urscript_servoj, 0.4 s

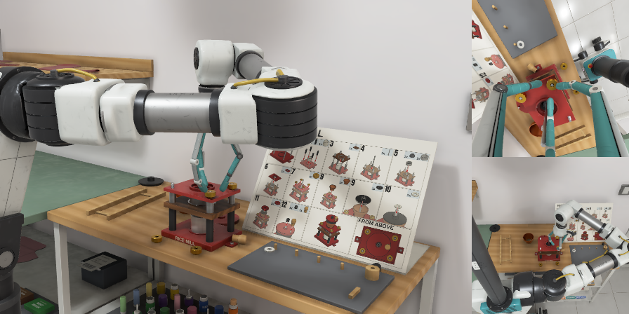R joints 98 77 -82 123 -82 97 106, 386 -284 148, 5 4 -100, -51 86 1, 37, tips 0 -28 200, 17 11 197, -23 13 200. Torso joints 327. Base. Camera -531 -906 471, 83 50 -22, 52 -85 2
servoj([1.7181, 1.3366, -1.4268, 2.1396, -1.4369, 1.6950, 1.8539])
rq_move(202)
set_thumb([0.000, -0.028, 0.200])
set_index([0.017, 0.011, 0.197])
set_middle([-0.023, 0.013, 0.200])
set_torso([0.327])
set_base([0.000, 0.000, 0.0000])

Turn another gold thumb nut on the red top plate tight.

servoj([1.7247, 1.3344, -1.4216, 2.1454, -1.4212, 1.7199, 1.8559])
rq_move(189)
set_index([0.026, 0.015, 0.200])
set_middle([-0.023, 0.013, 0.199])
